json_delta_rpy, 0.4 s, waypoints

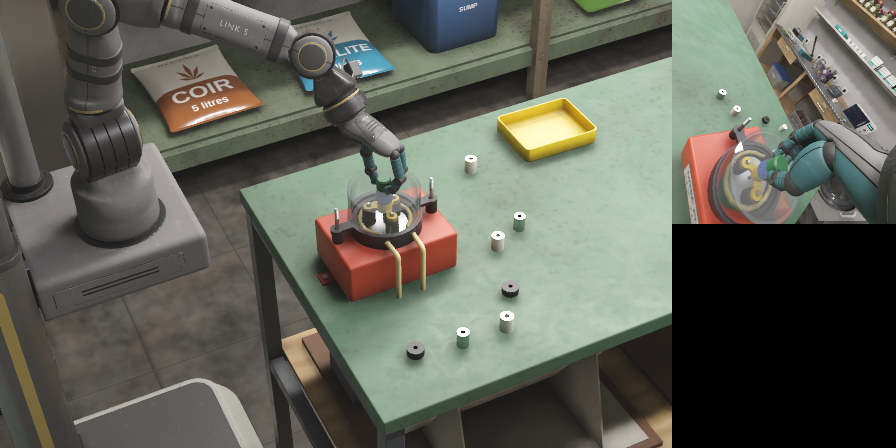R 403 -287 154, 1 0 -100, 47 -88 1, 14, tips 13 25 104, 20 53 105, 4 52 105. Base. Camera -146 -1448 1173, 29 70 -65, 91 -41 -5

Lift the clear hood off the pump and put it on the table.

{"arm": {"position": {"x": 2.3, "y": 4.5, "z": 56.6}, "rotation": {"roll": 0.0, "pitch": 0.1, "yaw": 0.1}, "grip": 0.00, "thumb": {"thumb_x": 1.4, "thumb_y": 14.7, "thumb_z": -4.8}, "index": {"index_x": -1.5, "index_y": -8.9, "index_z": -2.8}, "middle": {"middle_x": -0.1, "middle_y": -8.5, "middle_z": -3.6}}}
